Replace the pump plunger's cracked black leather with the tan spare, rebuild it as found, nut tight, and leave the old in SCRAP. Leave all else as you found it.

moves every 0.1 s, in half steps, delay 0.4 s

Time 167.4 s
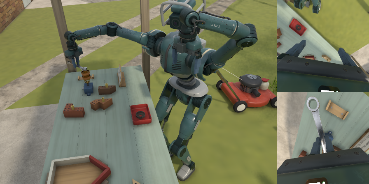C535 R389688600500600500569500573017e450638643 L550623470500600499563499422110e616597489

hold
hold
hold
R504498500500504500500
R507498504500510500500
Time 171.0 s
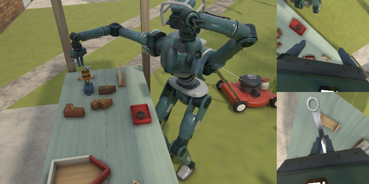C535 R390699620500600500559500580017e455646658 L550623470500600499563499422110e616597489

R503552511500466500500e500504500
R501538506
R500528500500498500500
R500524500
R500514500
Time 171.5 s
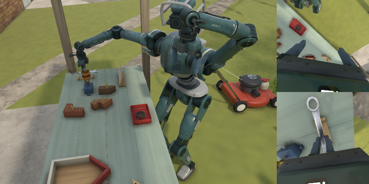C535 R392719627500600500491500600017e457652663 L550623470500600499563499422110e616597489

R502504501500500500523
R502502501
hold
hold
hold
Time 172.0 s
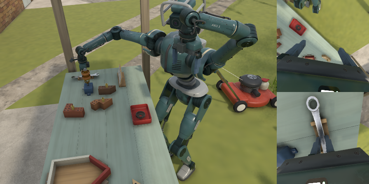C535 R392726628499600500486500599017e456653662 L550623470500600499563499422110e616597489

hold
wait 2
R500478500
R500454500500500500540
R507430504
R514414508
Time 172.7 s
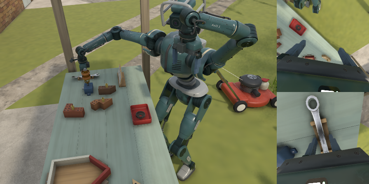C535 R392727628500600500486500599040e456653662 L550623470500600499563499422110e616597489

R518406516
R522404518
R523408519
R522418518
R518438513
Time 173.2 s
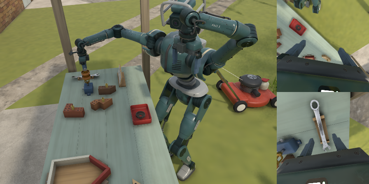C535 R393712629500600500486500599061e459651666 L550623470500600499563499422110e616597489

R511458509
R505478503
R502494501
hold
hold
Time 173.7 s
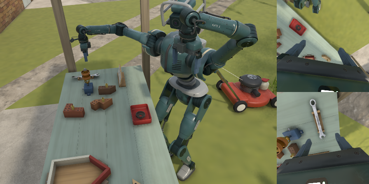C535 R399688634499600500486500599080e463650671 L550623470500600499563499422110e616597489

hold
hold
hold
hold
hold
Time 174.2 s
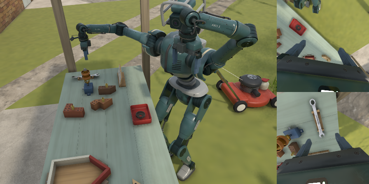C535 R400687634500600500486500599080e463649671 L550623470500600499563499422110e616597489

hold
hold
hold
hold
hold
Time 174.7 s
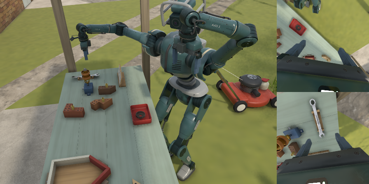C535 R400687634500600500486500599080e463649671 L550623470500600499563499422110e616597489

done
